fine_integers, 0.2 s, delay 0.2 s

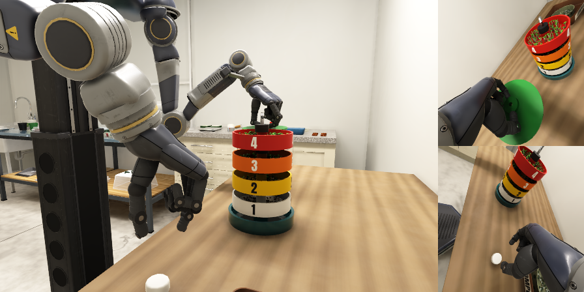R 407 -283 107, -10 -13 -99, 50 85 -16, 27, tips 15 18 124, 16 76 126, 6 44 74, -10 41 66, -21 40 59. L 425 235 187, 1 1 -100, -91 42 0, 19, tips 17 -23 107, 18 -69 107, 6 -45 63, -10 -43 56, -22 -42 51. Base. Camera 605 -563 268, -38 91 -16, 92 38 -1
40699,-28300,10687,-8175,-29641,2376,2699,1516,1773,12418,1551,7551,12551,650,4392,7404,-979,4058,6613,-2102,3961,5917,42540,23538,18675,-16918,26384,21,1859,1724,-2342,10662,1758,-6901,10736,609,-4500,6322,-1000,-4307,5590,-2177,-4176,5095,0,0,0

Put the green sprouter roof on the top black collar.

40091,-29792,9086,-8017,-29777,2567,2700,1502,1780,12418,1548,7550,12549,569,4395,7366,-985,4062,6546,-2156,3950,5864,43954,16602,25460,-20353,23896,31,320,1730,-3092,10401,1903,-5970,10395,610,-4484,6334,-1006,-4278,5593,-2109,-4099,5155,-5,15,-2
